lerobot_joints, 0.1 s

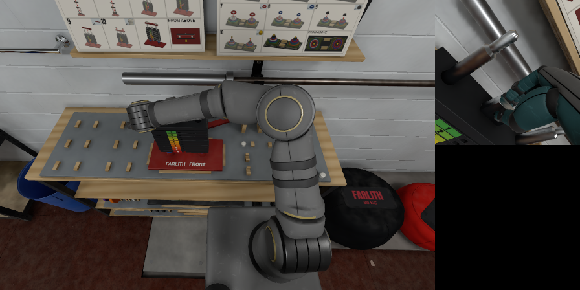R joints -3 42 66 99 -91 81 100, 456 300 275, 18 -19 -96, 97 -12 20, 0, tips 12 34 103, 18 43 104, 7 49 106. Torso joints 589. Base. Head 0 57. Camera 16 166 786, 54 0 -84, 0 -100 1
{"j1.pos": -3.2, "j2.pos": 41.7, "j3.pos": 65.7, "j4.pos": 98.8, "j5.pos": -91.1, "j6.pos": 80.9, "j7.pos": 100.0, "grip.pos": 0, "thumb_x.pos": 12.3, "thumb_y.pos": 34.0, "thumb_z.pos": 103.2, "index_x.pos": 17.7, "index_y.pos": 43.3, "index_z.pos": 103.9, "middle_x.pos": 7.1, "middle_y.pos": 48.8, "middle_z.pos": 106.1, "t1.pos": 589.0, "forward.pos": 0.0, "left.pos": 0.0, "turn_left.pos": 0.0, "pan.pos": 0.1, "tilt.pos": 57.2}

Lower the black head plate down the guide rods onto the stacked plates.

{"j1.pos": -2.8, "j2.pos": 41.4, "j3.pos": 66.0, "j4.pos": 99.0, "j5.pos": -90.9, "j6.pos": 80.8, "j7.pos": 99.9, "grip.pos": 0, "thumb_x.pos": 18.2, "thumb_y.pos": 67.8, "thumb_z.pos": 81.8, "index_x.pos": 16.0, "index_y.pos": 22.9, "index_z.pos": 91.4, "middle_x.pos": 4.4, "middle_y.pos": 33.9, "middle_z.pos": 97.5, "t1.pos": 589.6, "forward.pos": -0.2, "left.pos": 0.0, "turn_left.pos": 0.0, "pan.pos": 0.0, "tilt.pos": 57.2}
